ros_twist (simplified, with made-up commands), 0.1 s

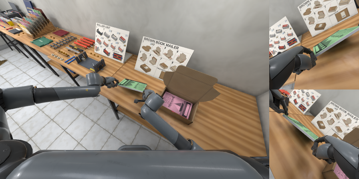R 454 -76 63, 5 11 -99, 99 -15 3, 0, tips 35 78 95, 30 116 119, 6 40 65, -13 37 60. L 561 161 62, -5 -12 -99, -95 32 1, 0, tips 35 -78 94, 29 -102 123, 6 -40 65, -13 -37 59. Base. Head 0 54. Camera 123 0 646, 59 0 -81, 0 -100 0

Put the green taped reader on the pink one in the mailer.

right_twist: {linear: {x: 0.010, y: -0.013, z: 0.189}, angular: {x: 0.15, y: -0.09, z: 0.07}}
right_gripper: {position: 0.000}
right_thumb: {thumb_x: 0.000, thumb_y: 0.000, thumb_z: 0.000}
right_index: {index_x: 0.000, index_y: 0.000, index_z: 0.000}
right_middle: {middle_x: 0.000, middle_y: 0.000, middle_z: 0.000}
right_ring: {ring_x: 0.000, ring_y: 0.000, ring_z: 0.000}
left_twist: {linear: {x: -0.005, y: -0.002, z: 0.195}, angular: {x: -0.13, y: 0.07, z: 0.09}}
left_gripper: {position: 0.000}
left_thumb: {thumb_x: 0.000, thumb_y: 0.000, thumb_z: 0.000}
left_index: {index_x: 0.001, index_y: -0.012, index_z: -0.005}
left_middle: {middle_x: 0.000, middle_y: 0.000, middle_z: 0.000}
left_ring: {ring_x: 0.000, ring_y: 0.000, ring_z: 0.000}
cmd_vel: {linear: {x: 0.000, y: 0.000}, angular: {z: 0.00}}
head: {pan: 0.00, tilt: 0.00}
